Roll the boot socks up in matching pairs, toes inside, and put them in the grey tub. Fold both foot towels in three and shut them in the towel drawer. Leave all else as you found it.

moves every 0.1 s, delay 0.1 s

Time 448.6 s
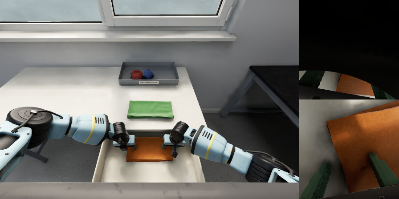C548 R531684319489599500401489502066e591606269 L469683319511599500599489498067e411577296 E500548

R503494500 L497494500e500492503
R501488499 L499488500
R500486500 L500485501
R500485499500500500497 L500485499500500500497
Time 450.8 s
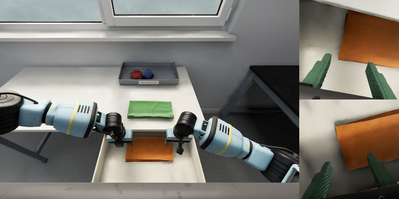C548 R531652316489599500401489502058e601598272 L470653315511599500599489498060e401558298 E500548

R499460516500500502500 L507468512500501498500e499480502
R499467522 L507468512500501498500e500480503
R500477530500501501500 L507469515
R500487535 L504479526499500499497
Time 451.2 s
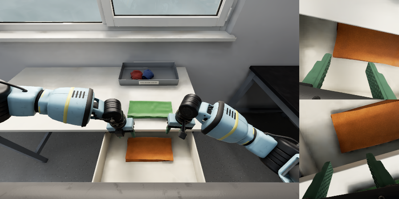C548 R531638325486599500401486502058e599593279 L473640321513599500599487497060e400550299 E500548

R500489540500500500500 L502485540
R500495540 L500490546
R500499539 L500492546
R500503538 L500498544
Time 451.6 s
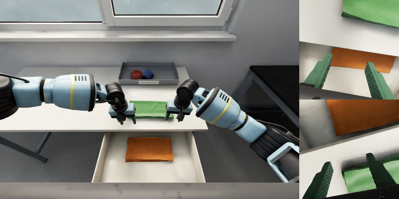C548 R531635340486599500401486502058e594589285 L473635337514599499599486497057e404549301 E500548

R500506537 L501505542
R500508536 L500509542
R500509536 L500509542
R500508534 L500509539
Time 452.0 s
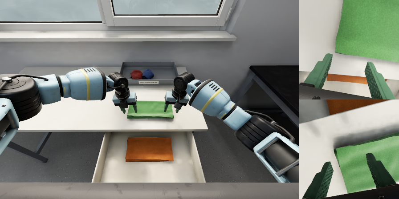C548 R531638358486599499401486503058e581584293 L474637358514599499599486497057e418556304 E500548

R500507532 L501508536
R501506523 L501506526
R501503511 L500503513
hold
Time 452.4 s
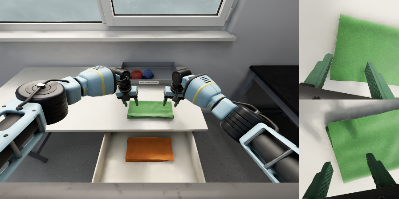C548 R531640367486599500401486502058e571579297 L474640368514599499599486497057e430561305 E500548

hold
hold
hold
hold
hold
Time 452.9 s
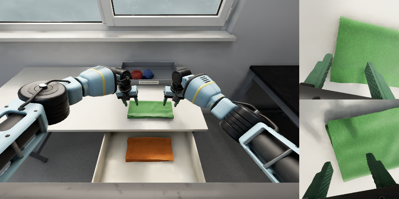C548 R531640367486599500401486503058e571579297 L474640369514599500599486497057e430561305 E500548

hold
R500508500 L500508500
R500516500 L499516500
R499520499 L500520500
R498517500 L500518501
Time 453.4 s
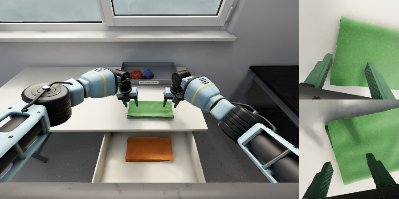C548 R531644367486599500401486503058e570580297 L473643369514599499599486497057e431563305 E500548

R499514500 L500514500
R500510500 L500510499
R500508500 L499508500
R500507500 L500508500
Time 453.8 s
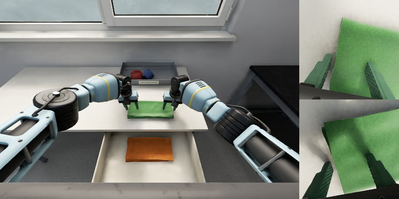C548 R531650367486599500401486503058e567582297 L474649369514599500599486497057e435567304 E500548

R500504500
R500502500
hold
hold
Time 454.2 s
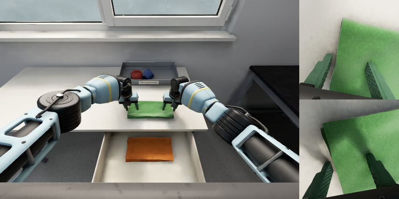C548 R531651367486599500401486503058e566582297 L474651369514599500599486497057e436569304 E500548

R499502500500499500495 L501502500500499500496
R498502500500499501491 L502501500500499499492
R498502500500500502500 L502501500500500499500
R499502500500501501494 L501501500500500499494
R498503500500500501500 L502501500500500499500
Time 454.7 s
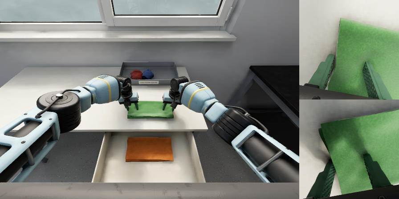C548 R530651367484599500401484502050e566582297 L474651369516599500599484498050e436569304 E500548

R498502500500500502495 L501502500500500499496
R497502500500500502500 L502502500500500498500
R499502500499500502496 L502501500500500498495
R497502500499500502500 L503501500500500498500
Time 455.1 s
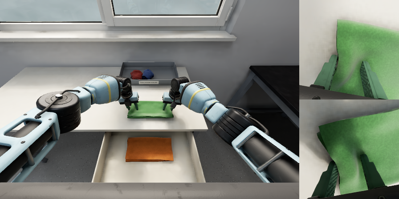C548 R529651367481598501402481502036e566582296 L476651369519598500598481498036e435569304 E500548

R498502500500500503495 L502502500500500497495
R497502500500500503500 L502502500500500497500
R499502500500500503495 L502502500499500497496
R497502500500500504500e502499500 L503501500499500496500
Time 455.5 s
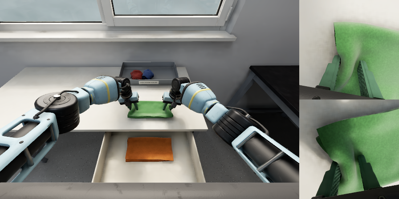C548 R528651368477597500403477502027e566583296 L477651369523597500597477498028e435570303 E500548

R498502500500500504495 L502501500500500496494
R497502500 L502501500
R497502500500500501495 L502502500500500499495
L503501500
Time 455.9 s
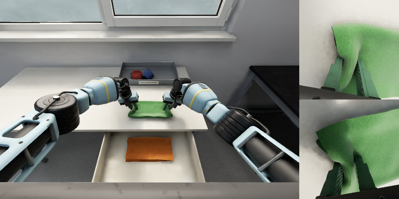C548 R527651368473596501404473502023e567583296 L477651369527596500596473498023e434570303 E500548

R498502500 L503501500
R498501500500500500490 L502501500500500500490
hold
hold
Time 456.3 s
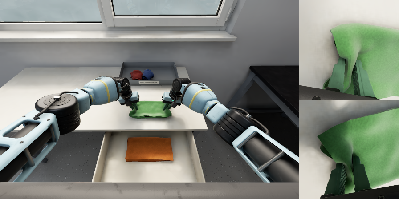C548 R526651368472596501404472502013e567583296 L478651369528596500596472498014e434570303 E500548

R499502500499500500494 L501502500500500500493
R499502500499500500494 L500502500500500500493
R500502500500500500494 L500503500500500501494
R500502500500500500494 L500503500500500501494
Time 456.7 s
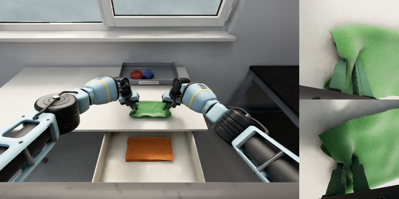C548 R526651368472596500404472502011e566583296 L478650369528596500596472498012e434570303 E500548

R500502500500500499495 L500503500500500500494
hold
hold
hold
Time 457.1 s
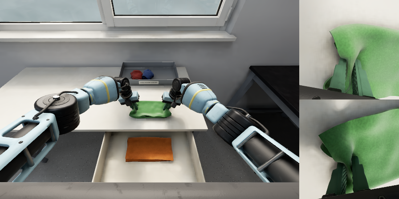C548 R526651368473596501404473502011e566583296 L479650369528596500596472498012e434570303 E500548

hold
R500498499 L500498500
R500493498 L500493499
R500490498 L499491498
R500487497 L499488496
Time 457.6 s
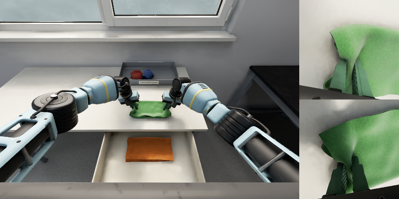C548 R526649367473596501404473502011e569583296 L479648368527596500596473498011e431568303 E500548

R500481490 L500482490
R500477483 L500476483e471478502
R501475479 L499475479e470475501
R500475477499500501500 L499476477e472478499
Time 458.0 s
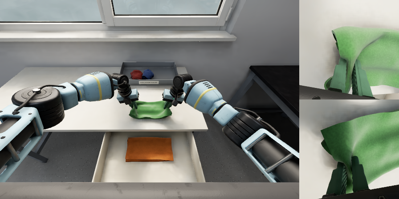C548 R526642363473596501404473502011e576584294 L479642365527596500596473498011e423563304 E500548

R500486471 L499485471
R500494466 L499493466
R500498462 L499499462
R500498462e524509484 L499498462
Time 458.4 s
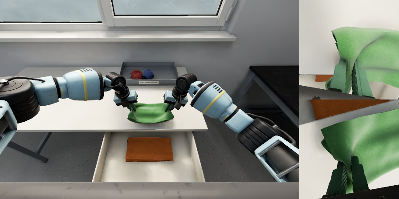C548 R526635351473596501404473502011e587588289 L478635352527596500596473498011e410555303 E500548

R500498462 L498498463
R500499462 L498499463
R500499462 L498498463
R500500463 L498500462
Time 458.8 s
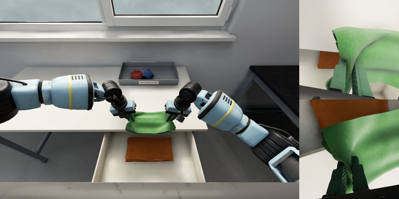C548 R525634333472596501404472502011e598593279 L477634334528596501596472498011e399551298 E500548

R500506465 L499506464e490497495
R500512467 L499512467
R499516468 L499515469
R499516469 L499516469
